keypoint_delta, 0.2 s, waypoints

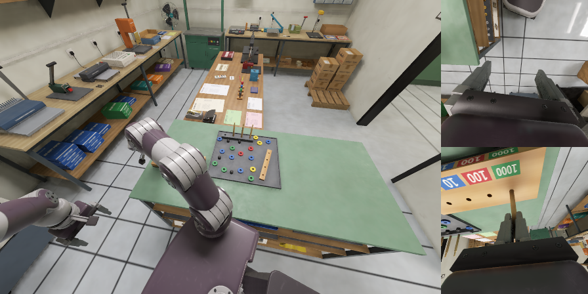R -349 678 555, 11 84 54, -98 0 20, 11. L -451 591 120, 0 100 0, -32 0 -95, 94. Base. Head -65 50. Camera 803, 0 77 64, 100 0 0

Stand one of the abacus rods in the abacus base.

R499509500491500502511501498 L500500500 B500500500
